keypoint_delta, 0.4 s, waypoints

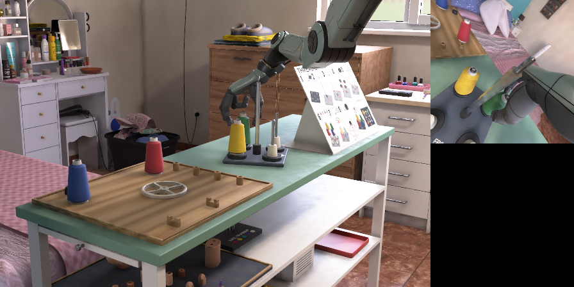R 87 357 1700, 0 100 1, -99 0 12, 58, tips 20 17 149, 30 95 150, 8 95 150, -13 48 79. Base. Camera 464, 0 25 97, 100 -1 0

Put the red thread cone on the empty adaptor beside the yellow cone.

R469438495506500491498502500t500500500i500500500m500500500r500500500 B500500500
